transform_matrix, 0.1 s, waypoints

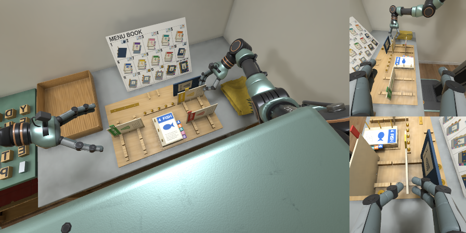R 523 -353 109, 0 60 -80, 100 0 0, 17, tips 0 -17 145, 12 16 146, -12 16 147. L 381 144 317, 0 -87 -50, -100 0 0, 126, tips 0 75 145, 12 -74 147, -12 -74 147. Base. Camera 111 -23 777, 41 -16 -90, -37 -93 0
right matrix: 0.003 1.000 0.001 0.523 0.798 -0.003 0.603 -0.353 0.603 -0.001 -0.798 0.109; gripper: 0.017; thumb: 0.000 -0.017 0.145; index: 0.012 0.016 0.146; middle: -0.012 0.016 0.147
left matrix: -0.001 -1.000 0.000 0.381 -0.499 0.001 -0.867 0.144 0.867 -0.001 -0.499 0.317; gripper: 0.126; thumb: 0.000 0.075 0.145; index: 0.012 -0.074 0.147; middle: -0.012 -0.074 0.147
base: 0.000 0.000 0.000

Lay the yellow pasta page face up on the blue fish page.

right matrix: 0.007 1.000 0.002 0.523 0.796 -0.007 0.605 -0.353 0.605 -0.003 -0.796 0.110; gripper: 0.016; index: 0.012 0.016 0.147; middle: -0.012 0.016 0.146
left matrix: -0.001 -1.000 0.000 0.381 -0.501 0.000 -0.865 0.144 0.865 -0.001 -0.501 0.317
